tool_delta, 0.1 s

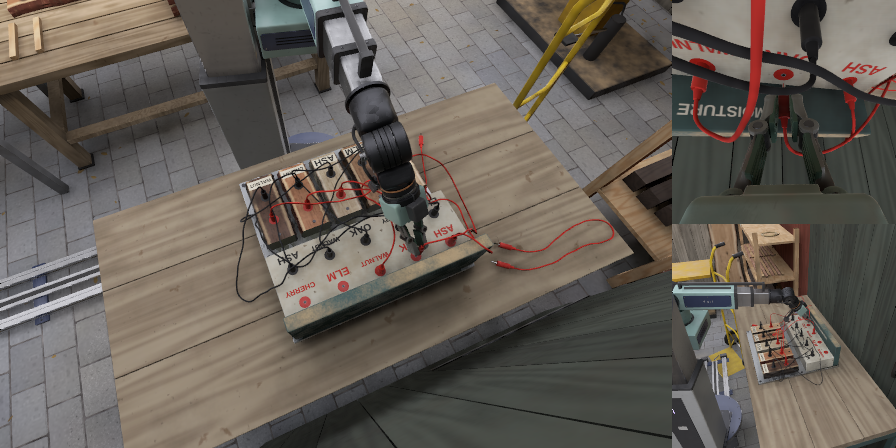R 161 661 249, 35 82 -45, 79 0 61, 12. Base. Camera 1606, -1 91 41, 100 1 0

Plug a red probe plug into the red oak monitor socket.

R505501507500500500488 B500500500
